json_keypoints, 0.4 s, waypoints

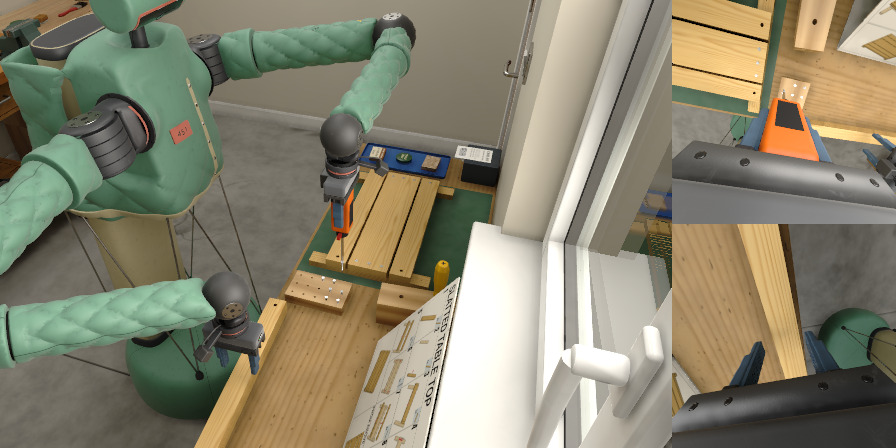R 503 -482 79, 0 0 -100, -100 -5 0, 57. L 618 -150 251, 2 0 -100, 0 -100 0, 42. Base. Camera 903 -1049 1009, -24 73 -64, 95 32 0
{"right": {"points": [502.4, -481.6, 199.4, 540.9, -479.8, 79.5, 464.4, -483.4, 79.4]}, "left": {"points": [616.4, -150.3, 370.9, 618.1, -181.2, 250.9, 618.4, -119.3, 250.9]}, "base": [0.0, 0.0, 0.000]}

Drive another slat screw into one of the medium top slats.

{"right": {"points": [502.5, -481.8, 199.3, 540.8, -480.1, 79.3, 464.3, -483.7, 79.3]}, "left": {"points": [739.6, -71.2, 368.7, 741.8, -97.1, 248.7, 741.9, -45.0, 248.8]}}
